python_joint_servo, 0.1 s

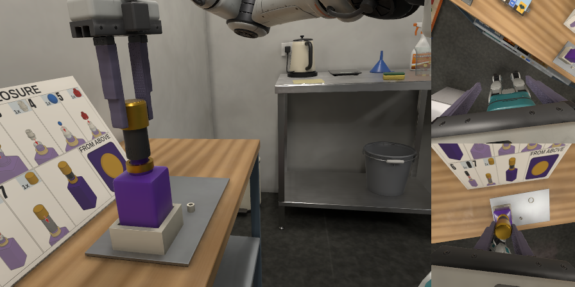R joints -49 83 70 116 -85 110 78, 309 -473 223, 0 0 -100, -84 -54 0, 43. L joints 123 15 -77 100 -54 103 -87, 305 13 383, 0 0 -100, 0 -100 0, 128. Torso joints 389. Base. Camera 407 30 326, -40 -86 -30, -90 44 -6
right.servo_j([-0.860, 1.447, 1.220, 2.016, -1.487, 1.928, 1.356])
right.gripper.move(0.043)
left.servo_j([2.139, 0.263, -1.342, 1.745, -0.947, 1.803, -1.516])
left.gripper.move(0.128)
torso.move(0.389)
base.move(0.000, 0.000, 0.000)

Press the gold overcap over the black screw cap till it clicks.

right.servo_j([-0.868, 1.436, 1.203, 2.024, -1.501, 1.906, 1.352])
right.gripper.move(0.034)
